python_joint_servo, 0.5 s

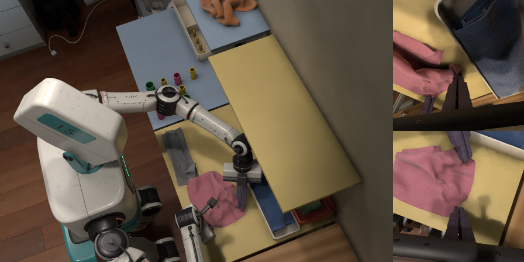R joints 75 61 -100 141 54 -76 72, 328 -195 18, 23 7 -97, 22 -98 -2, 3. L joints 74 -4 -85 53 -80 71 -64, 467 -159 30, -22 -45 -87, 90 -43 0, 2. Torso joints 303. Base. Camera 267 -600 1515, 9 46 -88, 93 -35 -9
right.servo_j([1.308, 1.066, -1.739, 2.461, 0.949, -1.331, 1.264])
right.gripper.move(0.003)
left.servo_j([1.289, -0.074, -1.478, 0.927, -1.394, 1.236, -1.118])
left.gripper.move(0.002)
torso.move(0.303)
base.move(0.000, 0.000, 0.000)

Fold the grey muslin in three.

right.gripper.move(0.014)
left.servo_j([1.289, -0.073, -1.479, 0.930, -1.395, 1.234, -1.115])
left.gripper.move(0.013)
